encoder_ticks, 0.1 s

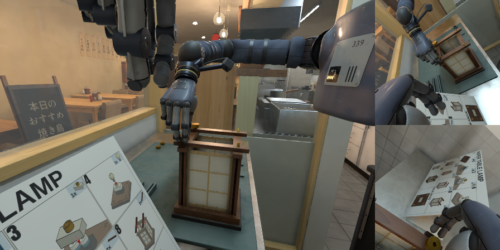R joints 93 22 -99 93 98 -45 -9, 509 59 240, 0 -1 -100, 21 98 -1, 30, tips 15 24 124, 23 69 126, 6 69 125, -10 40 66, -21 40 59. L joints 87 61 -64 72 119 -102 -69, 521 370 384, 0 0 -100, 0 100 0, 20, tips 15 -29 124, 24 -65 125, 6 -64 125, -10 -40 66, -21 -39 60. Torso joints 766. Base. Camera 482 520 380, 4 -97 -24, -100 -5 2
3109,2295,916,3109,3163,1533,1943,30,15,24,124,23,69,126,6,69,125,-10,40,66,-21,40,59,3044,2737,1315,2871,3398,890,1261,20,15,-29,124,24,-65,125,6,-64,125,-10,-40,66,-21,-39,60,766,0,0,2048

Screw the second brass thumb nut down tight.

3006,2269,1054,3015,3240,1380,1644,30,15,24,124,23,69,126,6,69,125,-10,40,65,-21,39,60,3047,2739,1308,2870,3401,892,1259,20,15,-29,125,23,-64,126,6,-64,125,-10,-40,65,-21,-39,59,765,0,0,2048
